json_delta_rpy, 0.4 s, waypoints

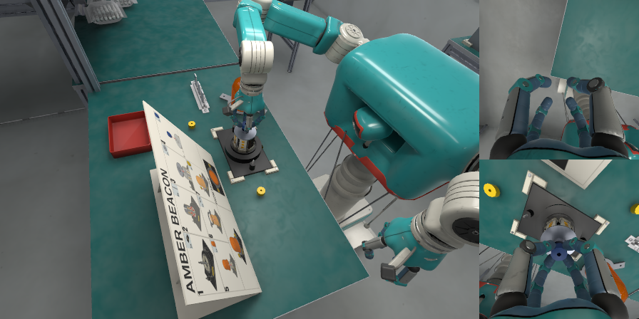R 464 -168 875, 1 0 -100, -37 -93 0, 20, tips 0 -17 123, 17 0 123, 0 16 123, -17 0 123. L 400 289 931, -1 1 -100, 81 -58 -1, 36, tips 0 25 123, 25 0 123, 0 -25 123, -25 0 123. Camera 733 271 1398, -30 -51 -81, -90 42 7

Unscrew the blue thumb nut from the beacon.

{"right": {"position": {"x": 0.0, "y": 0.4, "z": 0.5}, "rotation": {"roll": -0.1, "pitch": 0.4, "yaw": 52.3}, "grip": 0.04, "thumb": {"thumb_x": 0.0, "thumb_y": 3.9, "thumb_z": -2.0}, "index": {"index_x": -6.1, "index_y": 0.0, "index_z": -3.0}, "middle": {"middle_x": 0.0, "middle_y": -7.0, "middle_z": -3.1}, "ring": {"ring_x": 6.0, "ring_y": 0.0, "ring_z": -2.0}}, "left": {"position": {"x": 0.0, "y": 0.1, "z": 0.0}, "grip": 0.28, "index": {"index_x": 0.1, "index_y": 0.0, "index_z": 0.0}, "middle": {"middle_x": 0.0, "middle_y": 0.1, "middle_z": 0.0}, "ring": {"ring_x": -0.2, "ring_y": 0.0, "ring_z": 0.1}}}
